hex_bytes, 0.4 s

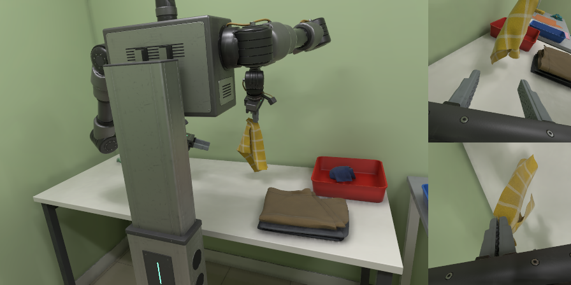R 164 315 1310, 5 89 45, -45 42 -79, 2. L -71 446 1378, 94 33 -7, -6 -2 -100, 60. Base. Camera 636, -2 30 95, 100 8 0

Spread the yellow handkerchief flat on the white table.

6C07375E38FA770795F617BE7CE81A79377F865737800800800
